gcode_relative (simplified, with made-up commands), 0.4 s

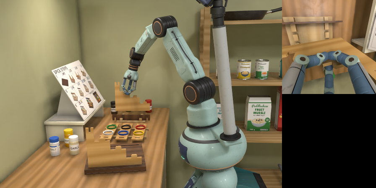R 289 -458 1016, 27 -1 -96, 68 -71 19, 2, tips 0 -8 144, 6 0 145, -11 7 147. Base. Camera 428 1373 1445, -12 -97 -23, -99 13 -3

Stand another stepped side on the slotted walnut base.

G91 G1 X15.0 Y54.2 Z38.2 A0.0 B0.0 C0.0 S24.2
